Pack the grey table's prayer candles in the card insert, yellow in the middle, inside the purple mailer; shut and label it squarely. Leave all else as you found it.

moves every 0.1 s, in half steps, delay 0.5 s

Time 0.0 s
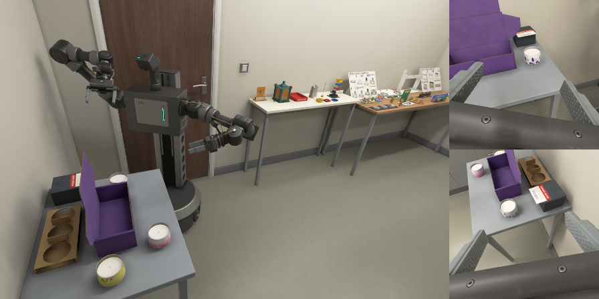C530 R346609546515556419403491477110e277562609 L465639493405526481489530595110e540647565

hold
R500498500 L500498500
R500490500e500490500 L500490500e500490500
R500480500e500480500 L500480500e500480500
R499472501e500470500 L500470500e500470500
R499464501e500464500 L499464501e500464500
R499456501e499458501 L499456501e500458500
R500448500e500456503 L500448500e499452499
R500446500e500456503 L500446500e499452496
R500450500e500456500 L500450500e499454499
R500454500e500456500 L500454500e499456499
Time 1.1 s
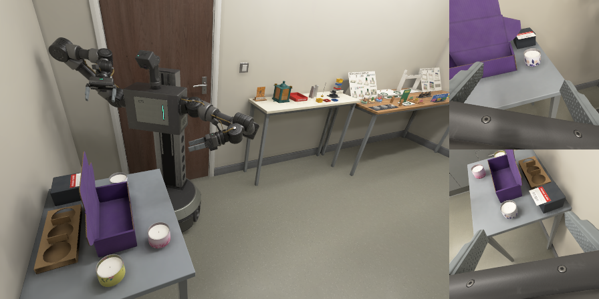C530 R346606546515556419403491477110e277559610 L465635493405526481489530595110e540644565

R500458500e500456500 L500458500e500458500
R500458500e500456500 L500458500e500458500
R500456500e500456500 L500456500e500456500
R500456500e500456500 L500456500e501456501
R499456501e500456500 L500456500e500456500
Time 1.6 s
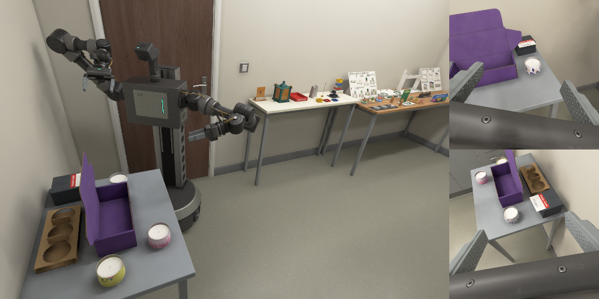C530 R346593546515556419403491477110e277548610 L465623493405526481489531595110e540632565

R499458501e500456500 L500456500e501456501
R500456500e500456500 L500454500e500456500
R500458500e500458500 L499458501e500458500
R500458500e500458500 L499458501e500458500
R500460500e500458500 L500460500e501458501
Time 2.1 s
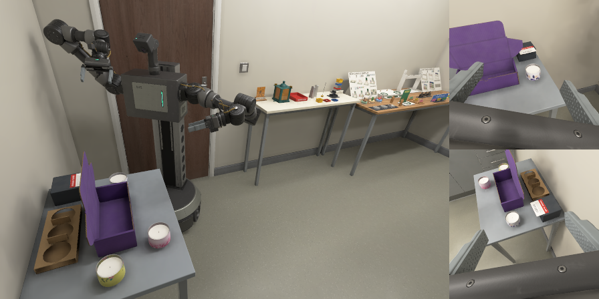C530 R346582546515556419403492477110e277536610 L465611493405526481489531595110e540621565

R500458500e500458500 L500458500e500458500
R500458500e500458500 L500458500e500458500
R500458500e500458500 L500458500e500460500
R499458501e500458500 L500458500e500458500
R499458501e499458499 L500458500e500458500
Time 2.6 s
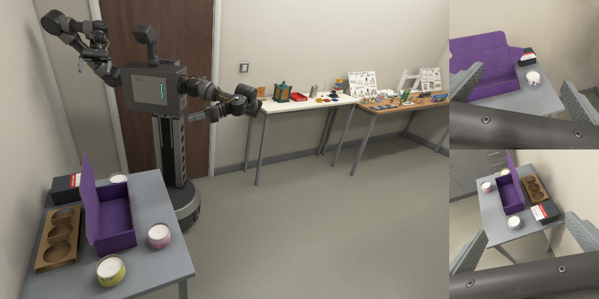C530 R346571546515556419403491477110e277525610 L465600493405526481489530595110e540610565

R500458500e499456499 L500458500e500458500
R500456500e500456500 L500456500e500456500
R500454500e500456500 L500454500e500456500
R500456500e500456500 L500456500e501456501
R500460500e501458499 L499460501e501458501
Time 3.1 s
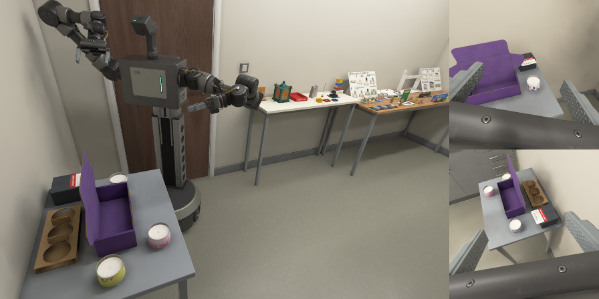C530 R346560546515556419403491477110e277515610 L465589493405526481489530595110e540599565

R500466500e501458499 L499466501e501462504
R500472500e502460496 L500472500e501466504
R499482501e500474497 L500482500e500478503
hold
hold
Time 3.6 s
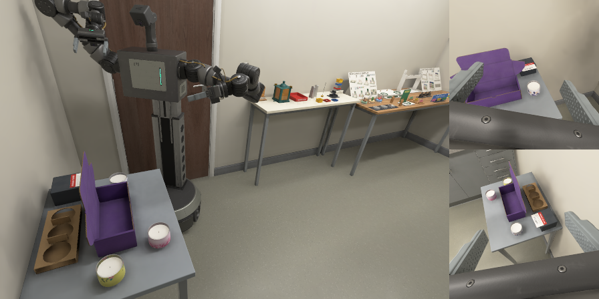C530 R346549546515556419403492477110e277503610 L465578493405526481489530595110e540588565

hold
R500498500 L500498500
hold
hold
B500500502
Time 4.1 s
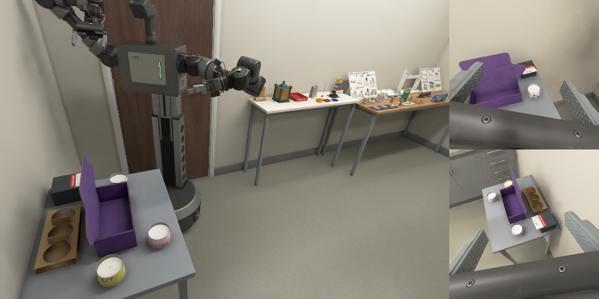C530 R346543546515556418403491477110e277496609 L465572493405526481489531595110e540581566

B500500508
B500500516
B500500525
L504500502 B500500533
R503500500 B500500542
R503500500 B500500549
L501498501 B500500556
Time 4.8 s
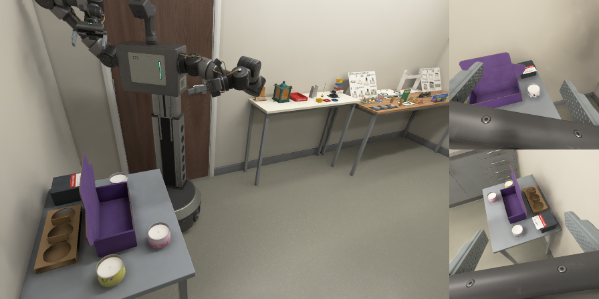C530 R347543546515556419403492476110e277496608 L466572494405526480488530595110e541581567

B500500561
R503498500 B500500567
L501500501 B500500572
B500500576
B500500579
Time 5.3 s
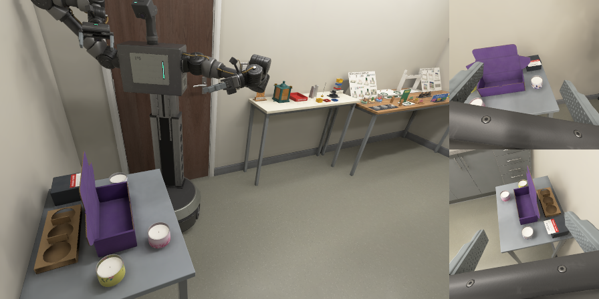C530 R360543540526556421407492463110e283496592 L485572504409526468476531592110e550581587

B500500582
B500500583
L499498501 B500500584
B500500583
B500500583
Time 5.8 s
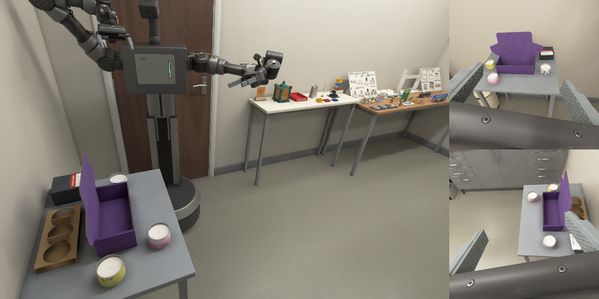C530 R388543534545556431420492441110e299495565 L517572531420526446453530583110e558581627

B500500580
B500500577
B500500573
B500500569
B500500562
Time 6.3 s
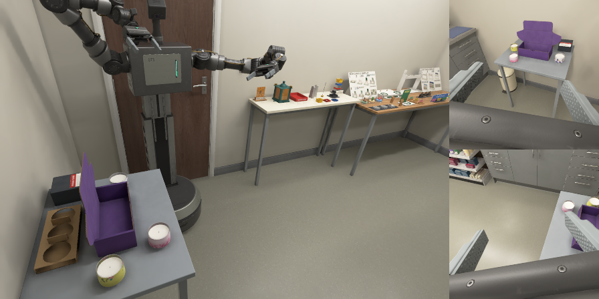C530 R421543536564556448442492419110e327495538 L545572573441526424430530565110e555581677

L499500499 B500500557
B500500550
R497500497 B500500542
R497500497 B500500534
L499500496 B500500526
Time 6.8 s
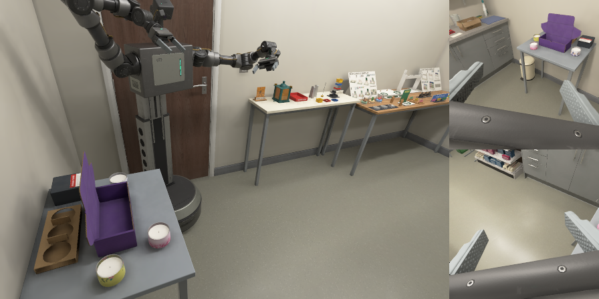C530 R449543547576556468466491406110e358495523 L558572617464526410415530543110e539581719

B500500517
R497500497 L499498496 B500500509
B503500501
B512500493
B525500486
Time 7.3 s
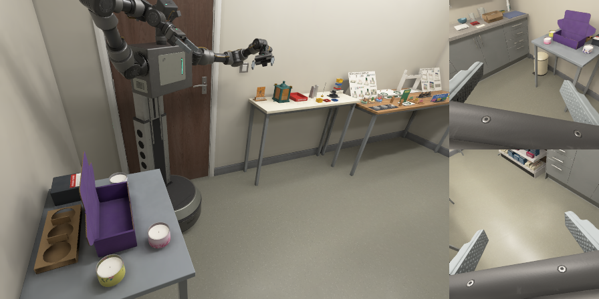C530 R465543557581556481483491402110e380496518 L560572646481526405409530527110e523581743

L507504493 B537499480
B547499475
L511506488 B555499471
R503502495 B561498468
B565498465
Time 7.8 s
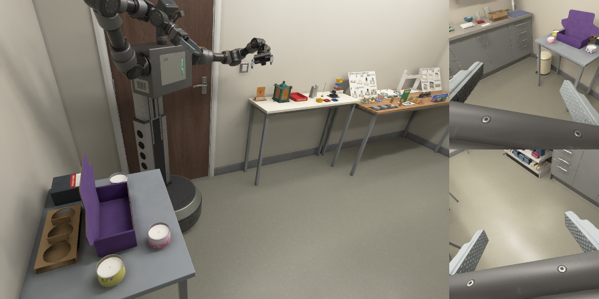C530 R467542558581556483486491401110e384496516 L560572649483526405408531524110e522581745

B566498465
B564498467
B562498467
B555498472
B546499477
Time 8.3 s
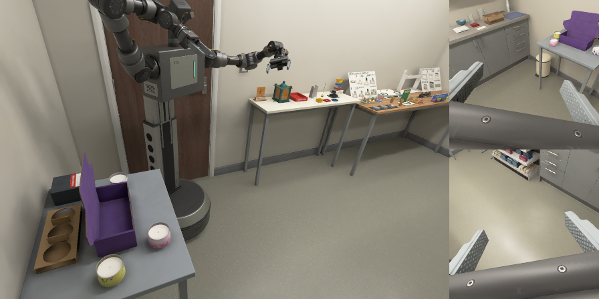C530 R482543537579556476477491403110e394496503 L583572618474526407411530533110e553581718

L493496507 B536499482
R492496509 B524499487
L492496509 B512500494
hold
B501500500
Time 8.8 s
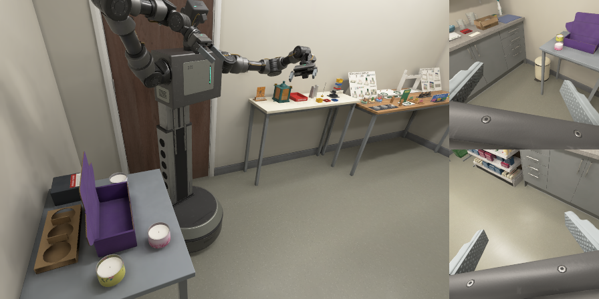C530 R496543507575556467465492407110e404496486 L606573575463526411416530544110e588581679

B501500498
B502500497
B504500497
B505500497
B506500497
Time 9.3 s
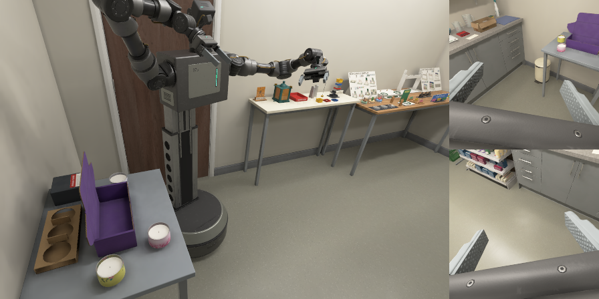C530 R500543498574556464461492408110e408496479 L612572562459526412417530547110e599581666

B506500497
B507500496
B508500496
B509500495
B509500495
